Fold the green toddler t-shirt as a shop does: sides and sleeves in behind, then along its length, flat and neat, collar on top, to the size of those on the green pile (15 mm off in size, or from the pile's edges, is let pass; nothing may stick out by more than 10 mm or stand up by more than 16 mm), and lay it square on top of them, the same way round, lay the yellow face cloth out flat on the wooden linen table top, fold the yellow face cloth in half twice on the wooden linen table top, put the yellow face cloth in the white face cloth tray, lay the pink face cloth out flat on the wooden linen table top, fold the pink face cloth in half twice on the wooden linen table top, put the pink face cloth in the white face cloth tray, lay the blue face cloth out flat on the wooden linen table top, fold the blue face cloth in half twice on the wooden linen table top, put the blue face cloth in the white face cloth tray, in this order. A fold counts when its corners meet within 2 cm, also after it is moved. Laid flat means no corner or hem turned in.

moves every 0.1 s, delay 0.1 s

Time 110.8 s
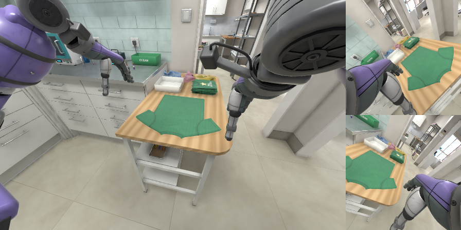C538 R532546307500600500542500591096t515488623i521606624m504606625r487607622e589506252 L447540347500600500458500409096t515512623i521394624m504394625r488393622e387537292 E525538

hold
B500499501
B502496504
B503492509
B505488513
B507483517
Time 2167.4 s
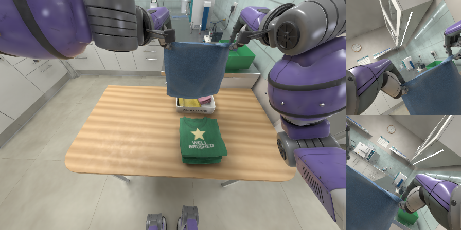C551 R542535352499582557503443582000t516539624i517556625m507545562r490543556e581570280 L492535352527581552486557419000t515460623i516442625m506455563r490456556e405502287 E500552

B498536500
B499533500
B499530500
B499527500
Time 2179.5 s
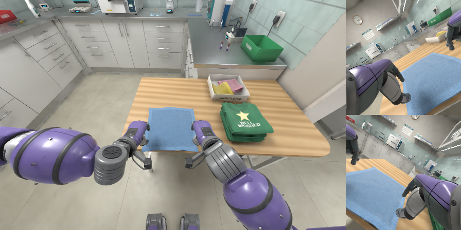C551 R516608312492595530496470595022t515521624i515573625m507544574r490540566e570599221 L467607311509595529496530405023t515479624i515427625m507456574r490460566e388549274 E500552

R499492527488502498500i500502500 L504493526488496503500
R499501524489501499500t500498500i500502500 L501501524489499501500t500502500i500498500
R499504523490500499500 L500504523490500500500
R500504523490500499500t501498500i500502500 L499504523490500500500t500502500i500498500
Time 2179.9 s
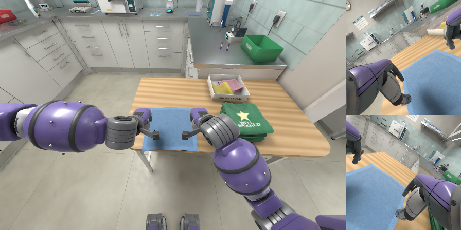C551 R516606322494599514498486599026t515518624i515576625m507544574r490540566e563601241 L468606321505599514500514401027t515482624i515424625m507456574r490460566e393543281 E500552

R500504524490500500500 L499504524490500500500
R500504522491500500500t500499500 L500504522491500500500e507489509
R500503514495500500500 L500503514495500500500e505493506
L500501505498500500500
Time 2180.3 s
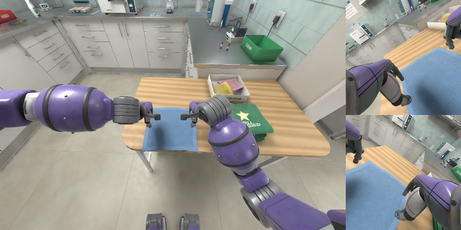C551 R516607330495600500497500600029t515517624i515577625m507544574r490540566e558598253 L468607330505600501500501400029t514483624i515423625m507456574r490460566e395539284 E500552

hold
hold
hold
hold
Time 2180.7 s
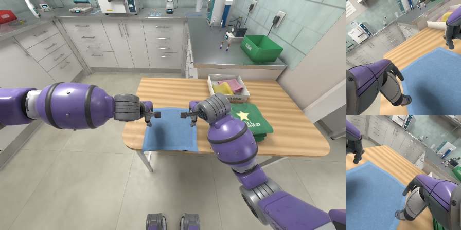C551 R516608331495600500497500600029t515517624i515577625m507544574r490540566e558598255 L468607331505600500500500400029t514483624i515423625m507456574r490460566e396538285 E500552

hold
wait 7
R500505500 L500505500
R500510499 L500511499
R500516498500501499500 L500516499501500500500
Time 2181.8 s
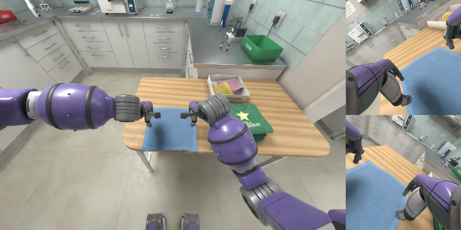C551 R516609331495600500497500600029t515517624i515577625m507544574r490540566e558598254 L468609331505600500500500400029t514483624i515423625m507456574r490460566e396539285 E500552

R500518498 L500518499
R500519498501501499500 L500520500501499501500
R500518498 L500519500501499501500
R500517498501501499500 L501517500
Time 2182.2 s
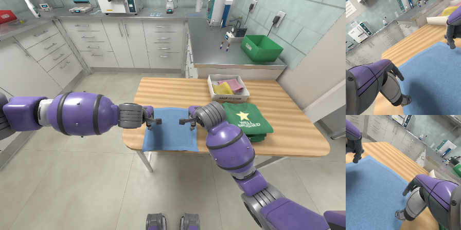C551 R516617330496600501499499600029t515517624i515577625m507544574r490540566e558600249 L468617330504600501500501400029t514483624i515423625m507456574r490460566e397544285 E500552

R500513499 L500513499e504505502
R500508499 L500508499
R500503500 L500503500
hold
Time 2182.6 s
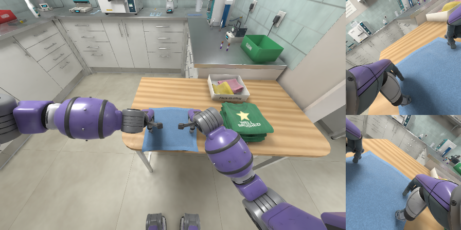C551 R516620329497600501499499600029t515517624i515577625m507544574r490540566e559600247 L468620330504600501500501400029t514483624i515423625m507456574r490460566e398545285 E500552

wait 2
R500501500
L500501500
R500502500
L500501500
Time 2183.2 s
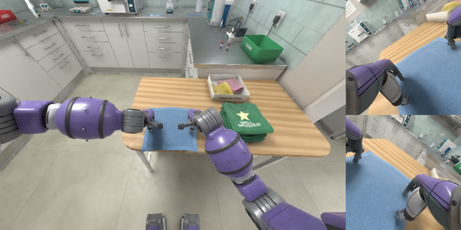C551 R516621330497600501499499600029t515517624i515577625m507544574r490540566e559600247 L468621330504600501500501400029t514483624i515423625m507456574r490460566e398546285 E500552

R500502500
L500501500
R500502503 L500501503
R500501507 L500501507
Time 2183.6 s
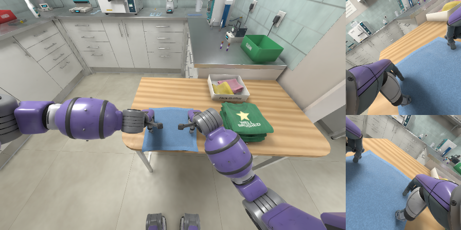C551 R516621330497600501499499600029t515517624i515577625m507544574r490540566e558600247 L468621331504600501500501400029t514483624i515423625m507456574r490460566e398546285 E500552

R500501509 L500500509
R500501509 L500501509t501500500
R500501509 L500501509
R500501509 L500500509
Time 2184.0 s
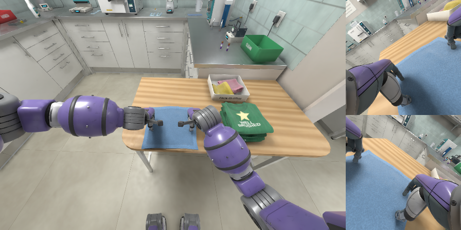C551 R516621333497600501499499600029t515516624i515577625m507544574r490540566e558600249 L468621334504600501500501400030t515484624i515423625m507456574r490460566e399546286 E500552

R500501509 L500500509
R500501509 L500501509
R500501508 L500501508
R500501508 L500500508
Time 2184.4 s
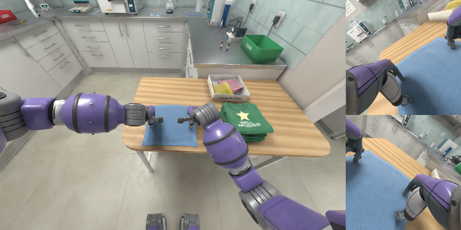C551 R516622337497600501499499600029t515516624i515577625m507544574r490540566e557599252 L468621337504600501500501400030t515484624i515423625m507456574r490460566e400546287 E500552

R500501506 L500500505
L500501503
Ri500501501
hold
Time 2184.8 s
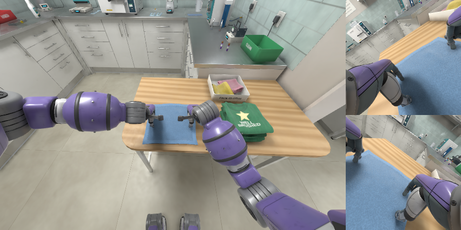C551 R516621338497600501499499600029t515516624i515577625m507544574r490540566e556599254 L468621339504600501500501400030t515484624i515423625m507456574r490460566e401546287 E500552

Rt501501500 L500500500
R500498500 L500497500
R500494500 L500494500t500499501
R500492500 L500492500
R500492500i500500499 L500492500
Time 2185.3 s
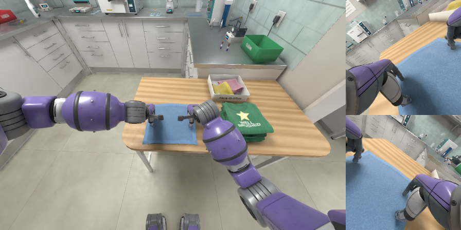C551 R516620338497600501499499600029t515516624i515577626m507544574r490540566e556598254 L468620339504600501500501400030t515484624i515423625m507456574r490460566e400545287 E500552

R500495500t499500500 L500494500t500500499
R500497500
hold
hold
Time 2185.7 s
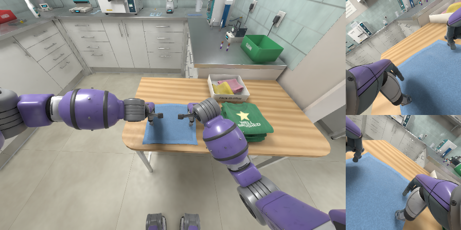C551 R516618338497600501499499600029t515517624i515577625m507544574r490540566e556598255 L468618339504600501500501400029t515483624i515423625m507456574r490460566e400544287 E500552

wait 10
R500502500 L500503500
R499505499 L499506500500499501500
R499506499 L499507500
R500505499 L500506500
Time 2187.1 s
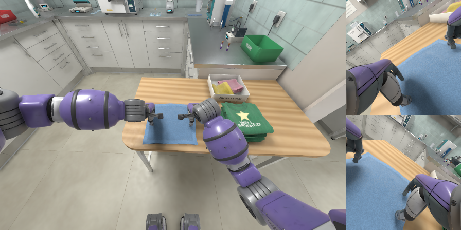C551 R516619338497600501499499600029t515517624i515577625m507544574r490540566e556598254 L468619339503600502501501400029t515484624i515423625m507456574r490460566e401545287 E500552

R500503500 L500504500
R500502500
hold
hold
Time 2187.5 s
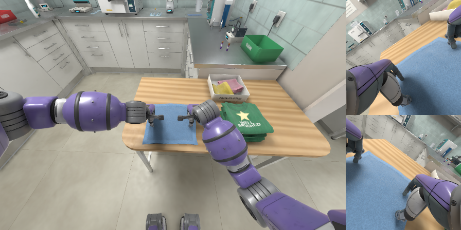C551 R516620338497600501499499600029t515517624i515577625m507544574r490540566e556599254 L468621339503600501501501400029t515484624i515423625m507456574r490460566e401546287 E500552

R500501500
R500502500 L500501500
R500502500 L500502500
R500502500 L500502500
R500502500 L500502500
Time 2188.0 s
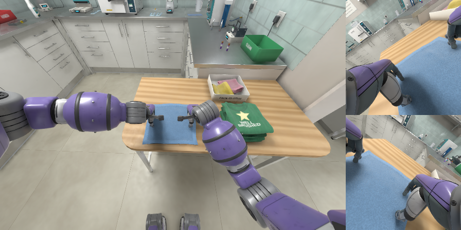C551 R516621338497600501499499600029t515517624i515577625m507544574r490540566e556599253 L468621339503600502501501400029t515484624i515423625m507456574r490460566e401546287 E500552

L500502500
R500502500 L500502500
L500502500t500500501
R500502500t500502500i500498500 Lt500498500i500502500
R500503500t501508499i501492499m500500498r500500498 L500503500t500492499i501508499m500500498r500499498
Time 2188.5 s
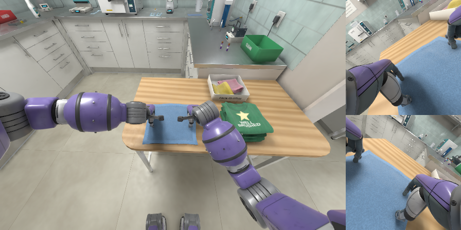C551 R516622338497600501499499600029t515517624i515577625m507544574r490540566e556599253 L468621339503600502501502400029t515484624i515423625m507456574r490460566e401546287 E500552

Rt501515498i501486498m500500497r500500497 Lt501486498i502514498m500500497r500500497
Rt501516498i501486498m500500497r500500497 L500502501t501484498i502514498m500500497r500500497
Rt501513498i501490498m500500497r500500497 L500502501t501487498i501511498m500500497r500500497
R500502501t500505500i500496500m500500497r500500497 Lt500494500i500504500m500500497r500500497
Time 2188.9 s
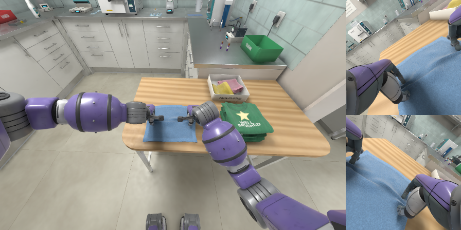C551 R516622338497600501499499600009t516530623i516564623m507544571r490540563e556599253 L468622339503600501501501400009t516470623i517436623m507456571r490460563e401546287 E500552

Rt500500501i500500501m500500497r500500497 L500502500t499499501i499500501m500500497r500500497
Ri499502501m500500497r500500497 L500502500t499502501i499498501m500500497r500500497
R500503500i499502501m500500497r500501498 Li499498501m500500497r500499498
Rt499498501i499502501m500500499 L500503500m500500499
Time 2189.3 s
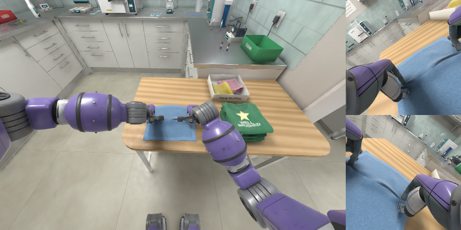C551 R516622338497600502499498600005t516533623i516562624m507544567r490540559e556599253 L468622339503600502501502400005t516467623i516439624m507456567r490460559e401547287 E500552

R500503500t499497501i499503501r500501501 Lt499503501i499498501r500499501
Rt499494501i499505501m500499503r500500504 Lt499506501i499495501m500501503r500500503
R500503501t499490501i499508501m500498504r500499506 L500503501t499510502i499491502m500502504r500501506
Rt499489501i499509501m500498505r500499505 Lt499511501i499490501m499500507r500501506
R500503500t500489501i500508501r500499504 L500503500t500511502i500491501
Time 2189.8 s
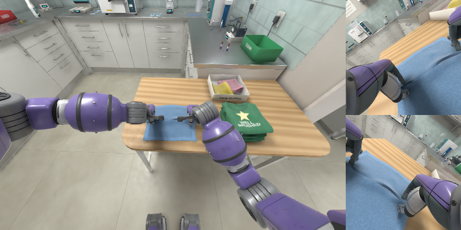C551 R516622339497600502499498600008t515531623i515565624m507543569r490541562e556599254 L468622340503600502501502400008t515469623i515436624m507457569r490459562e401547288 E500552

Rt500490501i500507501 L500503499t500510501i500492500
Rt500491501m499501501 Lt500509501
Rm499502502 Lt500508501i499496501
R500503499t500502501i500498500 Lt500500501i500499500
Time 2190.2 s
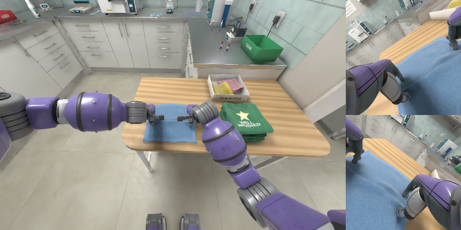C551 R516622339497600502499498600020t515522624i515572625m507542572r490540566e556599254 L468622340503600502501502400021t515477624i516427625m506456574r490460566e401547288 E500552

R500503500t501509499i501492499m500501500r500501498 L499502500t500493499i500506499m500500499r500500499
R500503500t501515497i501486497m500500497r500500497 Lt501487498i501512498m500500497r500500497
Rt501516496i501485496r500500497 L500503500t501483496i501515497
Rt501512497i501489497m500500497r500500497 Lt501487497i501512498m500500497r500500497
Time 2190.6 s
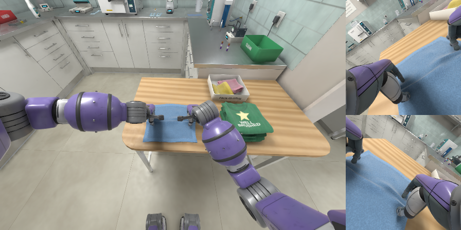C551 R516622339497600501499499600012t516528623i516566624m506543573r490540565e556599254 L468621340503600501501501400014t515473624i516431624m506457573r490460565e401546288 E500552

Rt500505499i500495499m500500497r500500497 L500502500t501491498i501508498m500500497r500500497
R500501500t500500501i500500501m500500497r500500497 Lt500498500i500502500m501500497
R500502500t500498501i500502501m500500497r500500497 Lt500500501i500499501m501500497r500500497
R500503500t499497501m500500497 L500502501t499502501i499498501m500500497
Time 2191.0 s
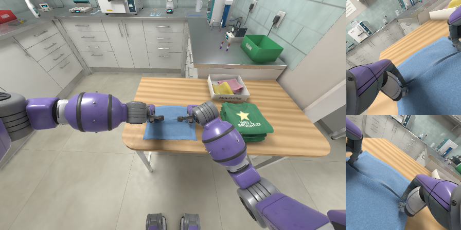C551 R516622339497600501499499600000t516536622i516559623m506543568r490540561e556599253 L468622339503600502501502400000t516462622i517440623m506457569r490460561e401547287 E500552

Rt499497501i499503501m500501498r500501499 L500503501t499503501i499497501r500499498
Rt499496502i499503502m500501501r500501500 L500503500t499503501i499497501m500499499
Ri499504502m500500503r500501502 Lt500504501m500500502r500499501
R500504501t499495501m500500502 Li500497501r500500502
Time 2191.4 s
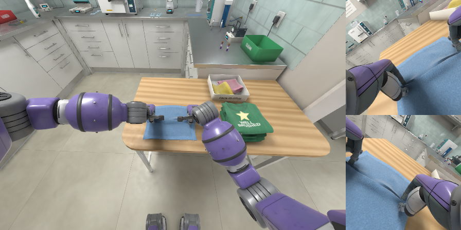C551 R516622339497600502499498600002t516535623i516560624m506544566r490541559e556599254 L468622340503600502501502400001t515463622i516439624m507456566r490459558e401547288 E500552

R500504501t499494501i499505501m500499503r500499504 Lt500506502i500496501r500501504
Rt499493501i499506501m500499504r500499505 Lt499508502i499495502m500500502r500501505
R500503500t499493502m500498504r500499505 Lt500509502m500500502r500501505
Rt499493502i499506501m500500502 L500503500t500510502i499495501m500500502
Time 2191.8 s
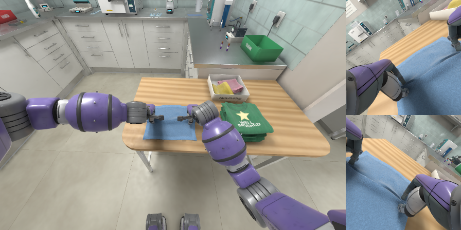C551 R516622339497600502499498600005t515532623i516562624m506542571r490540564e556599254 L468622340503600502501502400005t515466623i516437625m507457568r490460563e401547288 E500552

Rt500493502i499506501m500501502 Lt500509502i499495501m500500502r500500502
Rt500495501i499503501 L499503500t499507502i499497501m500500502
Rt500495501m500501502 L499503500m500500502
R500503500t500499500 Lt499500500i500501500m500500504
Rt501506499i501494499m500501500r500500499 L500503500t500492498i501507498m500500502r500500499
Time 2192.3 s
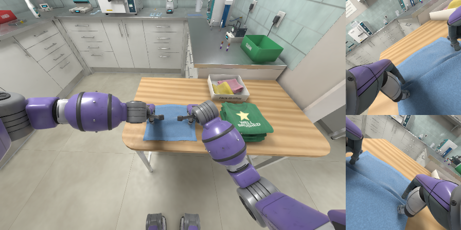C551 R516622339497600502499498600010t515530624i515566625m506543573r490540566e556599254 L468621340503600502501502400011t515471625i515434626m507457571r490460566e401547288 E500552

Rt501512497i502488497m500500497r500500497 Lt501487496i502512496m500499498r500500497
Rt501515496i502485495 Lt501486496i502512496m500500497
Rt501512496i502489496m500500497r500500497 L500502501t501489497i501510497m500500497r500500497
R501502501m500500497r500500497 Lm500500497r500500497
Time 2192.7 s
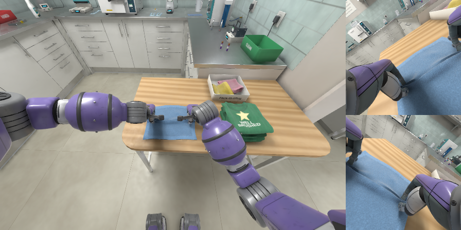C551 R516622339497600502499498600000t516538622i516558623m506543571r490540564e556599254 L468622340503600501501501400000t515463622i516442623m507457571r490460563e401547288 E500552

Rm500500497r500500497 L500502501m500500497r500500497
R500503501t500508498m500500497r500500497 Lt501490497i501509497m500500497r500500497
Ri501491498m500500497r500500497 Lt501491497m500500497r500499497
Rt500509497i501491497m500500497 Lt501492498i501507498m500500497
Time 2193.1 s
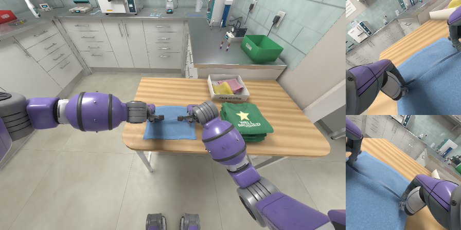C551 R516622339497600502499498600000t516538622i517558623m507544568r490540560e556599254 L468622340503600502501502400000t515462623i516443623m507456568r490460560e401547288 E500552

Rm500500497r500501498 L500503501t501490497i501509497m500500497r500499498
Rt500510497i501490497 Lm500499498r500499498
Rm500501498r500501498 Lt502489497i502510497m500499498
Rr499501499 Lr500499499
Rt501511496 L499503502
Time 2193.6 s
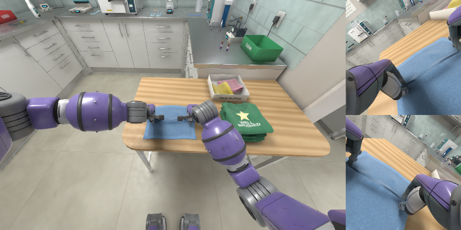C551 R516622339497600502499498600000t516538623i516558624m507544563r490541557e556599254 L468622340503600502501502400000t515462623i516443624m507455563r490458556e402547288 E500552

R500504501i502489496r500502499 Lt501488496i501511496
R500503502 L500503502
L500502502
Li502511496
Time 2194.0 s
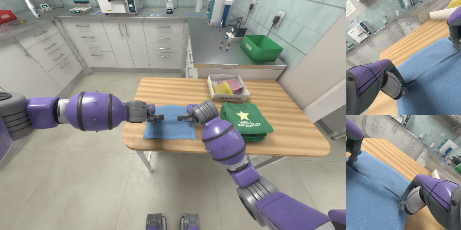C551 R516622340497600502499498600000t516538623i516557624m507545563r490543556e556599254 L468622341503600502501502400000t515462623i516443624m507455563r490457556e402547288 E500552

hold
L500503501
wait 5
R501498501500500501500 L499498500
R501493500 L499493500
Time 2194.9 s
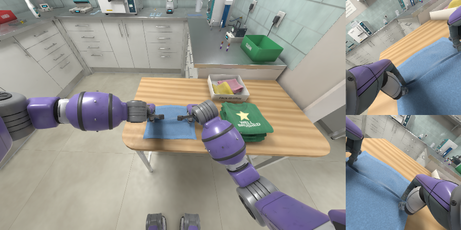C551 R516622340496600501499499600000t516538623i516557624m507545563r490544556e556598254 L468621340503600501501501400000t515462623i516443624m507455563r490457556e401547288 E500552

R501488499 L500487499
R500484498 L500484497
R500481497 L500482495
R501481496 L500482495501501500500
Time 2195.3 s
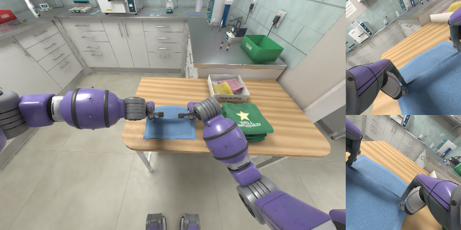C551 R516616339496600502499498600000t516538623i516557624m507545563r490544556e556598256 L468615339503600502501502400000t515462623i516443624m507455563r490457556e400544287 E500552

R501481494500499500500 L500481493e495489498
R501481491501499500500 L500481490501500500500e495489498
R500481487 L500481487i502512496e494490497
R500482483501500500500 L500482484501500500500e493493496
